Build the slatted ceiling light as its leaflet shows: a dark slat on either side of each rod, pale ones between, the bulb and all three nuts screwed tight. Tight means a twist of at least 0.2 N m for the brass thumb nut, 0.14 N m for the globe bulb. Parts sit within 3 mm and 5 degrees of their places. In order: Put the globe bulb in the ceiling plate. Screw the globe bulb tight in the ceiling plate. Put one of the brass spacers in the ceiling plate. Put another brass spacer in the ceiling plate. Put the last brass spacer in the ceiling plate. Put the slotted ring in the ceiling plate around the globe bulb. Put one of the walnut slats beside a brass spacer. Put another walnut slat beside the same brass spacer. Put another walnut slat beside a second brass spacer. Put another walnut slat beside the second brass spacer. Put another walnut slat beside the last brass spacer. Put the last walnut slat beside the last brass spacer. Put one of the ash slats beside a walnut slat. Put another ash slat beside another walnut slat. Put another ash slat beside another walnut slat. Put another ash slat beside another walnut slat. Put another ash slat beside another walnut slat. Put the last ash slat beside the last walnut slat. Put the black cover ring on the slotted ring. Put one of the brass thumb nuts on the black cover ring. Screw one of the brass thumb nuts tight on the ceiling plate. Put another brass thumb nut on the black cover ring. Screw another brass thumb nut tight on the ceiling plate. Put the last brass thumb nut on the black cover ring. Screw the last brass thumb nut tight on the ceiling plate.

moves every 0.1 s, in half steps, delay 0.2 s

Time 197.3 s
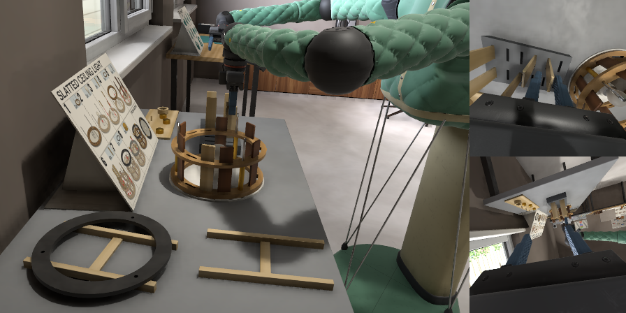C524 R487573683492542410600499490066e615527757 L503597548500600500506500400025e548531430

hold
hold
hold
hold
hold
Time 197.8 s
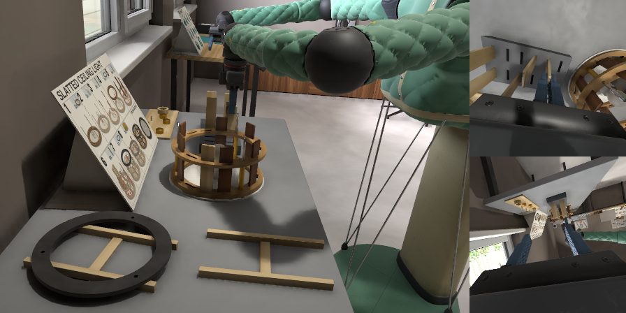C524 R487573683492542410600499490066e615527757 L503597548500600500505500400004e548531430

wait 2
L501478498e493486508
L501454498
L501424496
L502408490500502500500
L494396475500506500500
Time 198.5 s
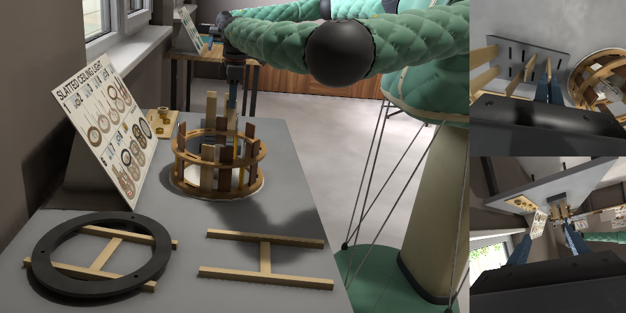C524 R487573683492542410600499490066e615527757 L503591548500600500506500400004e548528430

L489400455500512500500e513450477
L483412436500516500500
L478424420500520500500
L475440410500524500500
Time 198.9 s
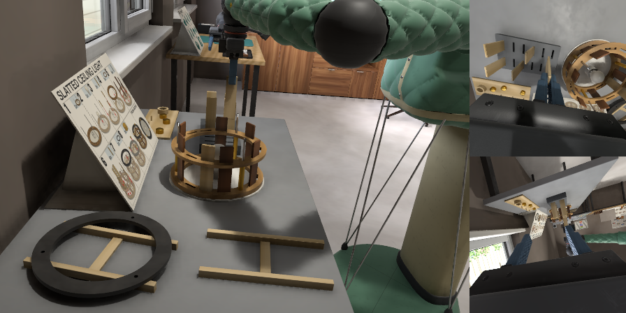C524 R487573683492542410600499490066e615527757 L501571542500600500499500400004e550519426

L472448402500526500500
L472458401500526500500e539484457
L471462398500526500500e537482462
L472464396500528500500
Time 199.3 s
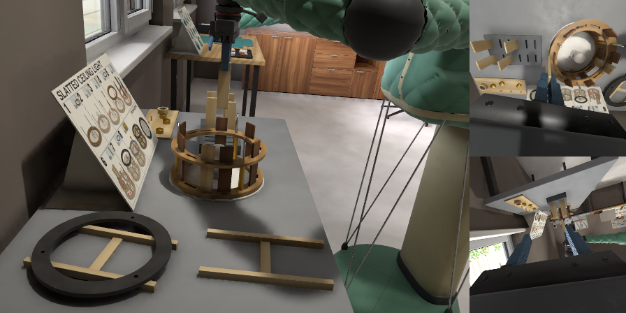C524 R487573683491542410600499490066e615527757 L495559523500600500482500402004e559513415

L472466396500528500500
L469466397500528500500
L469472393498528499500e531490473
L472486396498526499500
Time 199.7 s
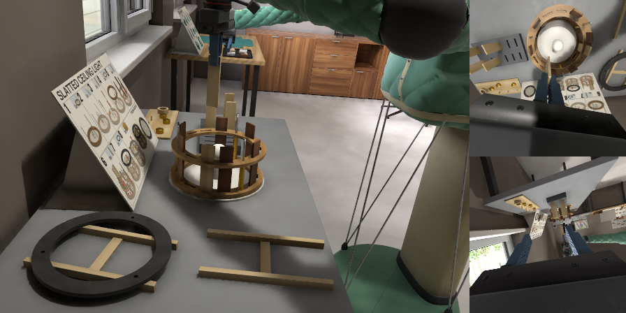C524 R487573683492542410600499490066e615528757 L489552502500600501463500407004e569510406

L472498396499526502500
L477528413499524502500
L481552429499518502500
L488576457500512500500e503528497
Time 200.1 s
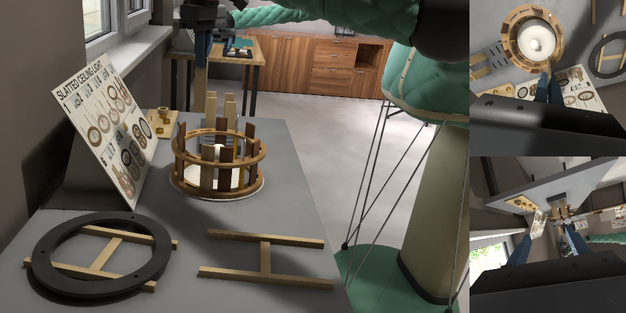C524 R487573683492542410600499490066e615527757 L482551480500600500446500416004e577509399

L495584479
L500572494
L503552497
L503524497
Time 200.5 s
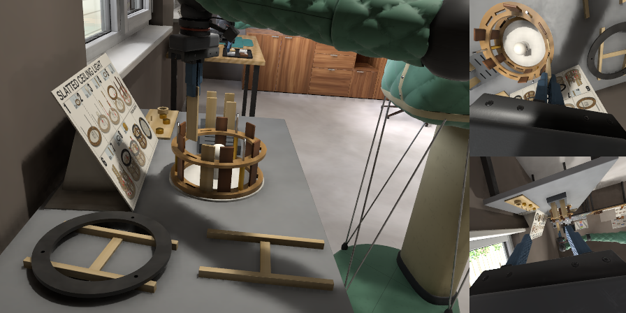C524 R487573683492542410600499490066e615527757 L480566473500600500439500420004e580514396

L504506499
hold
L503498499
L501500496
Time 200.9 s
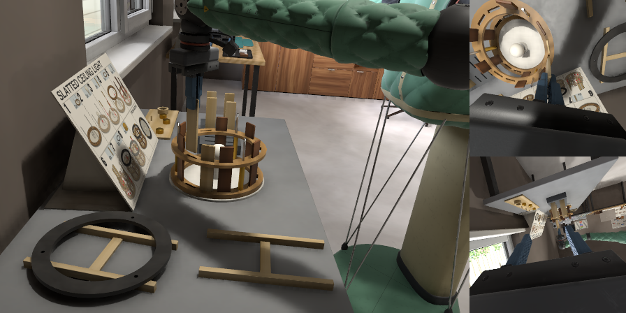C524 R487573683492542410600499490066e615527757 L480572473500600500440500420004e581517396

L501506496
L503514497
L503514497
L503512497
L503508499
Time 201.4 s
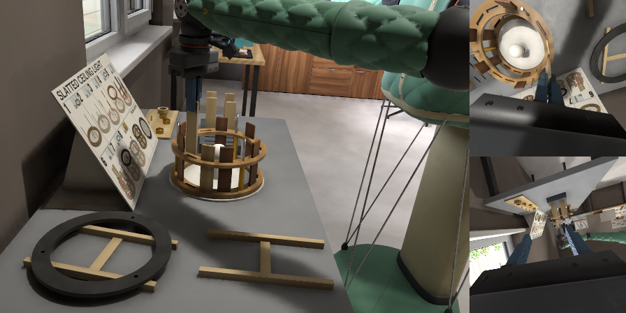C524 R487573683492542410600499490066e615527757 L480573472500600500440500420004e581518396

L503508499
hold
hold
hold
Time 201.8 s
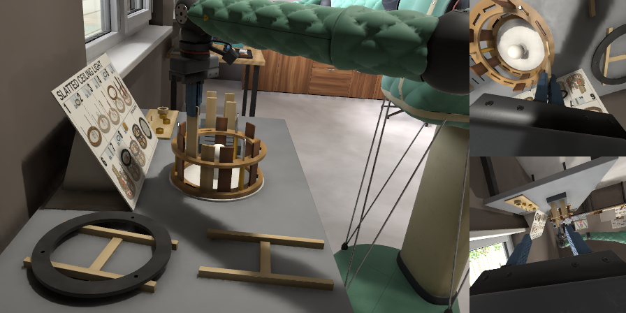C524 R487573683492542410600499490066e615527757 L480576472500600500440500420004e581519396

L503518499
L503542499e491514507
L503566499
L501572498
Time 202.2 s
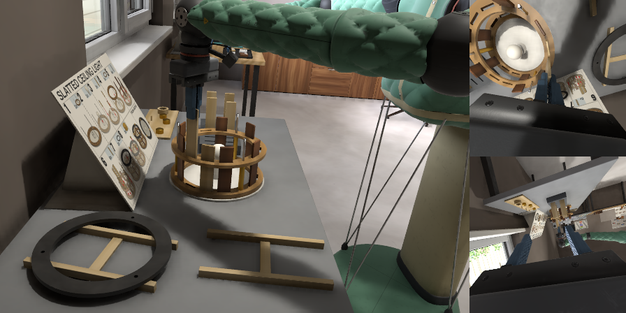C524 R487573683492542410600499490066e615527757 L480579472500600500440500420004e581520396

L503564497
L503546499
L503532499
L503524499
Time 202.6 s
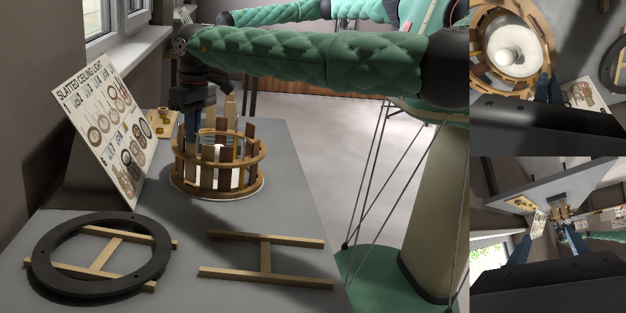C524 R487573683492542410600499490066e615527757 L480593472500600500440500420004e581525396

L503512499
L503502499
hold
hold
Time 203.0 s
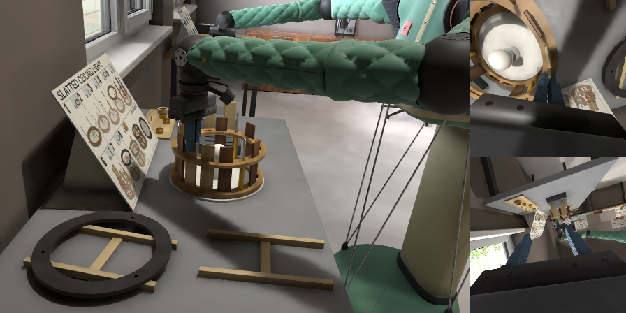C524 R487573683492542410600499490066e615527757 L480597472500600500440500420004e581527397

L501498498500500500516
hold
hold
hold
hold
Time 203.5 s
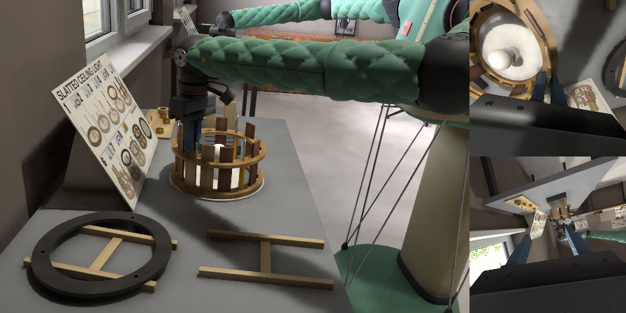C524 R487573683492542410600499490066e615527757 L480597472500600500440500420020e581527397

hold
L503486497
L503468499
L503442503e490478505
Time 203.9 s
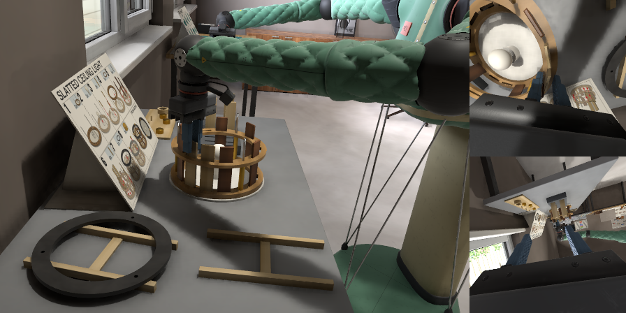C524 R487573683492542410600499490066e615527757 L480597472500600500440500420020e581527397

L505418510500498500500e487468506
L511410529500492500500e478468513
L517422557500486500500
L524442581500482500503
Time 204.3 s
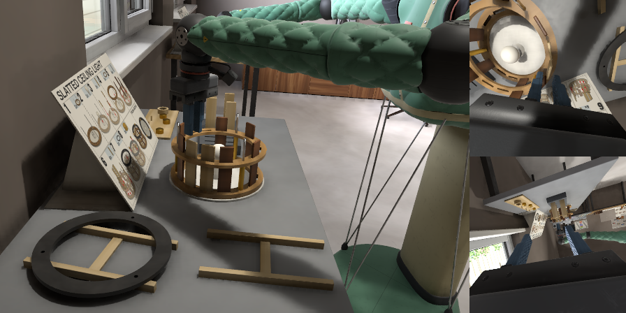C524 R487573683492542410600499490066e615527757 L480584474500600500441500420020e581522396

L527462595500476500500
L530478605500474500505e446498544
L531488607500474500500e445498546
L531492607500474500500e444502550
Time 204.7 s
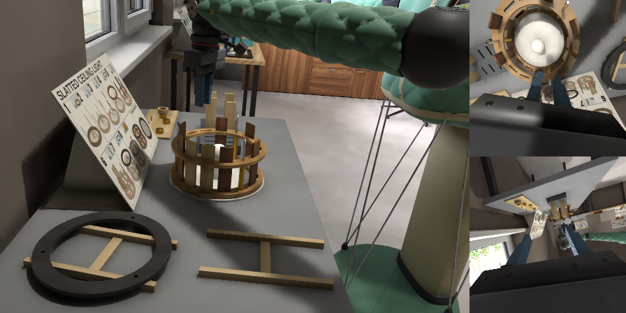C524 R487573683492542410600499490066e615527757 L485574492500600500453500412025e575519400

L531492607501474498500e442504553
L531492607501474498500
L532492610500474500500
L531494607502474501500
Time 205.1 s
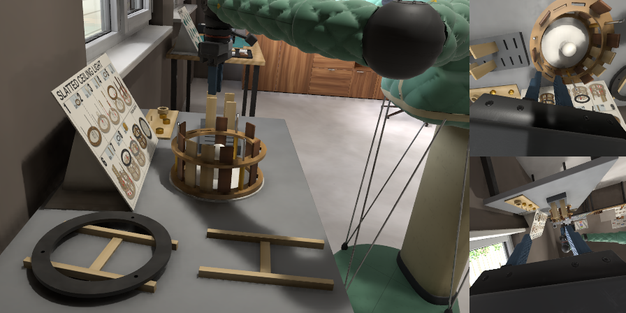C524 R487573683492542410600499490066e615527757 L491572514500600499471500404025e565518409

L531494607502474501500
L531500603500474500500e444508571
L532510605500474500500e441508579
Re487514495 L528530593502478501500e452522574
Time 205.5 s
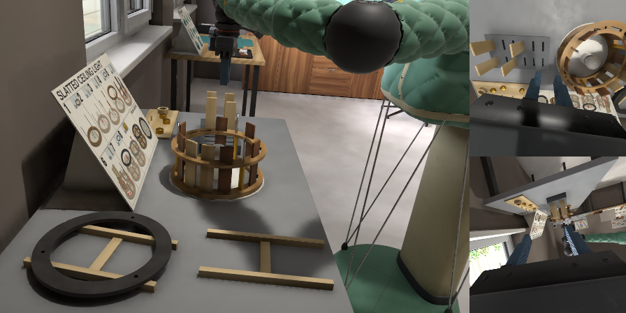C524 R487573683492542410600499490066e615527757 L497571537500600500489500401025e554519421

L522552574502482501500e461536565
L513556545502488501500
L510556519
L506536507
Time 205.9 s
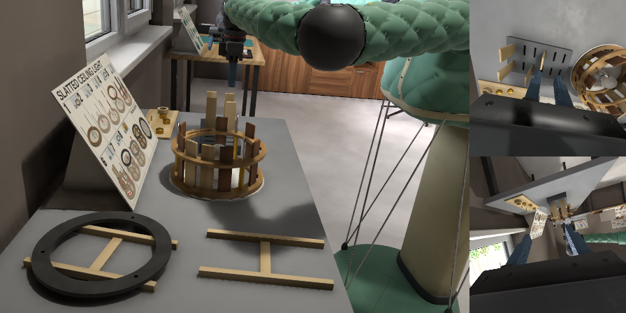C524 R487573683492542410600499490066e615527757 L502579555500600500505500400025e544522435

L502512501
L503500499500500500500
hold
hold
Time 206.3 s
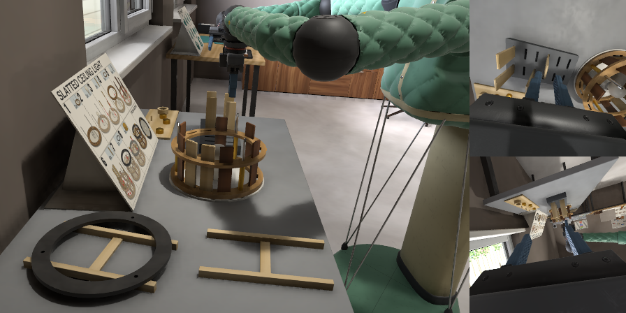C524 R487573683492542410600499490066e615527757 L502586557500600500506500400025e543527437

L501510498
L503524499
L503536499
L503540499
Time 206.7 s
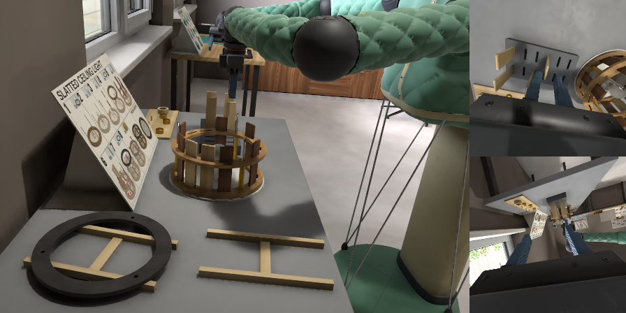C524 R487573683492542410600499490066e615527757 L502588557500600500506500400025e543528437

L503536499
L503526499
L503514499
hold
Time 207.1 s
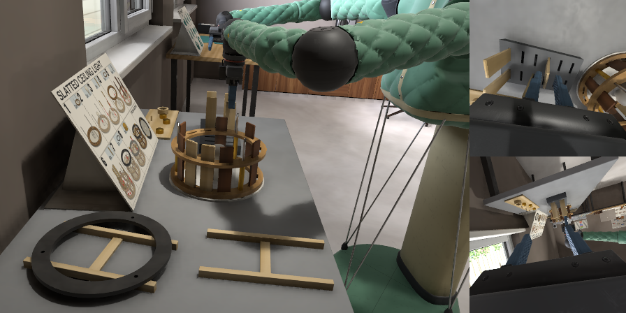C524 R487573683492542410600499490066e615527757 L503596557500600500506500400025e544532438

hold
L501496496500500500475
hold
hold
hold
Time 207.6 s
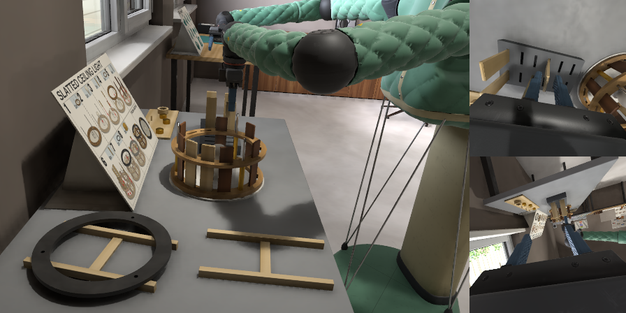C524 R487573683492542410600499490066e615527757 L503597557500600500506500400025e544533438

hold
hold
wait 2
L503476499e492484510
L503450499e491472507
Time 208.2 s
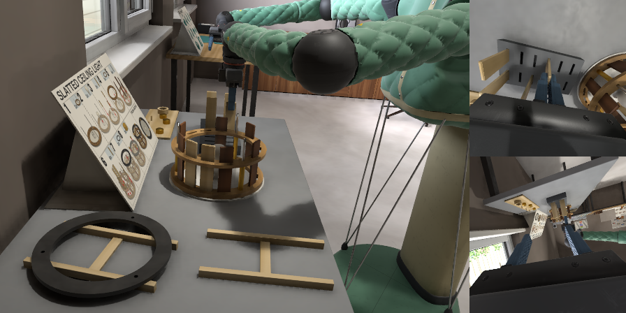C524 R487573683492542410600499490066e615527757 L503597557500600500506500400004e544533438

L503420497499502502500
L506404489500508500500
L510392472500520500500
L516398450500534500500
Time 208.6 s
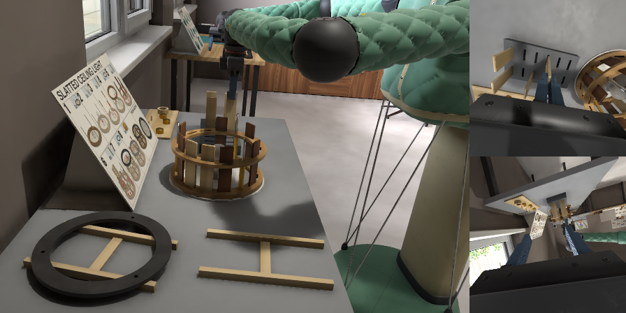C524 R487574683492542410600499490066e615528757 L503586557500600500504500400004e543528437

L522412429501550498500e532454448
L525422415501562498500
L528438406500570500500
L530448400500574500500
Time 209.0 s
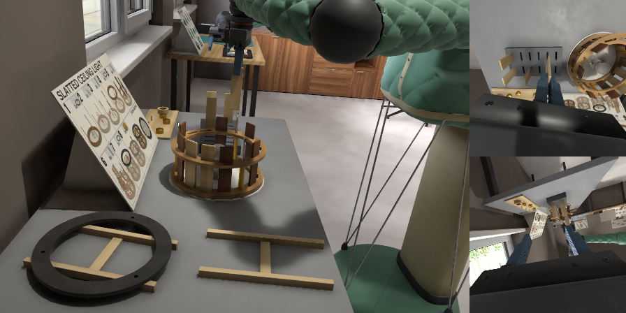C524 R487573683492542410600499490066e615527757 L506566546500600500476500403004e548517428

L531454396501576498500
L531460396498576499500e568484429
Re485510495 L531464398498576499500
L531466398498576499500
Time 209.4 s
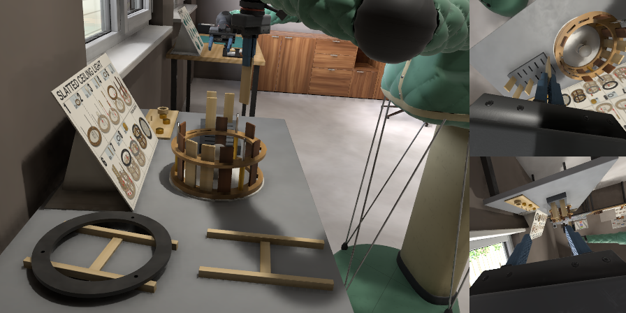C524 R487573683491542410600499490066e615527757 L512556525500600501430501429004e562513412

L532474395500578500500
L531494396500576500500
L527518408500568500500
L521546425498556499500
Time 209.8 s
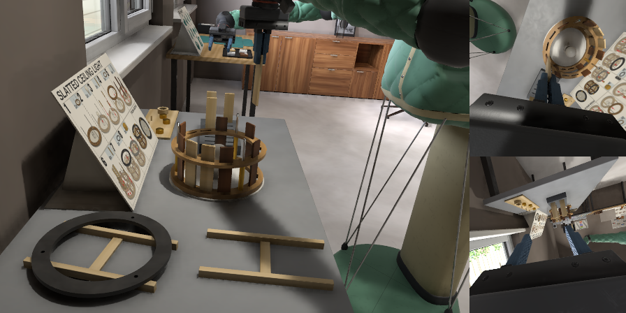C524 R487573683492542410600499490066e615527757 L518550504499600500403500476004e579510397

L515574452498536499500
L509586476500518500500
L505576491500508500500
L503554497e497516501
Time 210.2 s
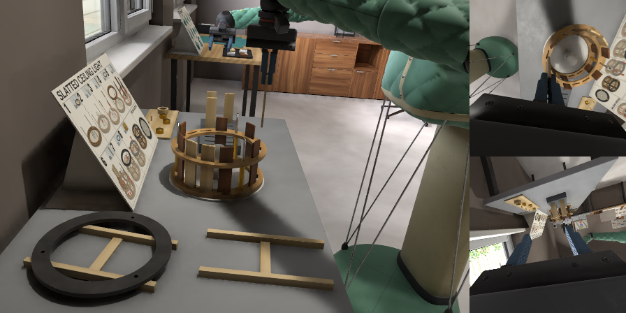C524 R487573683491542410600499490066e615527757 L522562491500600500401500511004e593515388

L503528499e492508505
hold
hold
hold
